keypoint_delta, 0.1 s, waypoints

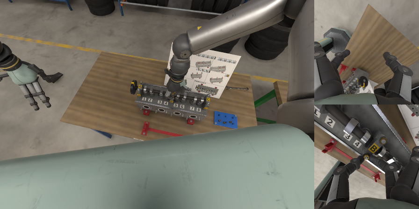R 91 581 341, 1 100 -1, 83 -1 55, 10, tips 0 -15 145, 23 102 130, 0 13 147, -23 98 133. L -504 466 310, -1 100 0, -29 0 96, 83, tips 0 52 145, 23 -102 130, 0 -49 146, -23 -102 129. Base. Camera 781, 0 90 44, 100 0 0

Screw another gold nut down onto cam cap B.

R500499500505500512493500489t500508497i500492507m500486494r500493505 L500500500498500504502500496t500500500i500500500m500500500r500501501 B500500501
